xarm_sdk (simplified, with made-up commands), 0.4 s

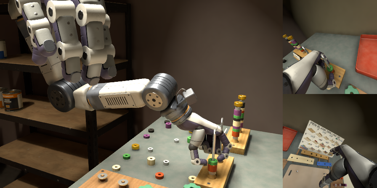R 633 53 355, 0 0 -100, 100 0 0, 96, tips 15 -12 123, 21 106 124, 4 106 125, -13 107 122, -28 104 102. L 567 458 54, 34 -13 -93, -36 -93 0, 18, tips 16 -23 107, 17 -69 107, 6 -43 67, -10 -42 58, -22 -41 53. Camera 870 -72 387, -70 67 -25, 69 72 0
right.set_servo_cartesian([633.3, 53.2, 355.4, -180.0, 0.0, 90.0])
right.set_gripper_position(850)
right.move_thumb(15.0, -12.0, 123.1)
right.move_index(21.1, 105.6, 124.2)
right.move_middle(4.0, 106.3, 125.3)
right.move_ring(-12.5, 106.7, 121.6)
right.move_little(-28.1, 104.4, 102.2)
left.set_servo_cartesian([566.6, 457.6, 53.6, -180.0, -21.1, -21.2])
left.set_gripper_position(161)
left.move_thumb(16.5, -23.2, 107.3)
left.move_index(17.0, -69.5, 107.3)
left.move_middle(6.5, -43.3, 66.5)
left.move_ring(-9.8, -42.4, 58.4)
left.move_little(-21.8, -40.9, 53.1)

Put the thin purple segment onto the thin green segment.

right.set_servo_cartesian([633.3, 53.2, 355.6, -180.0, 0.0, 90.0])
left.set_servo_cartesian([564.3, 458.1, 54.8, -179.9, -21.1, -21.3])
left.set_gripper_position(154)
left.move_thumb(17.1, -24.0, 107.0)
left.move_index(16.9, -70.4, 107.1)
left.move_middle(6.5, -43.7, 74.2)
left.move_ring(-9.7, -40.9, 64.4)
left.move_little(-21.6, -39.0, 58.5)
